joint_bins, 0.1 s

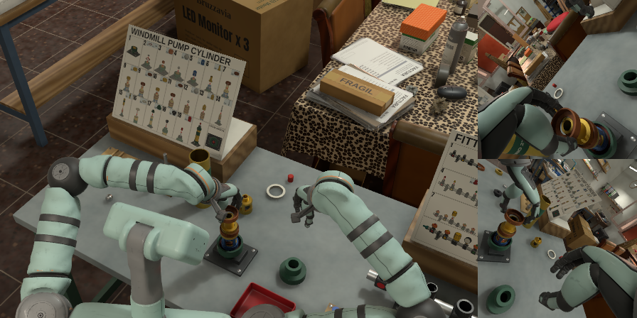R joints 110 117 -50 125 144 -94 52, 419 -303 240, 0 0 -100, 94 35 0, 33, tips 13 17 104, 20 62 106, 5 62 105. L joints 136 36 -75 102 111 -89 96, 466 -118 180, 0 0 -100, -85 53 0, 44, tips 12 -11 104, 20 -68 105, 5 -67 105. Torso joints 101. Base. Camera -414 -245 1214, 72 8 -69, 10 -100 -1

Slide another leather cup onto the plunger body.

128 128 128 128 128 128 128 105 128 128 128 128 128 128 128 128 128 126 128 127 131 125 129 130 91 128 128 128 128 128 128 128 128 128 128 128 128 128
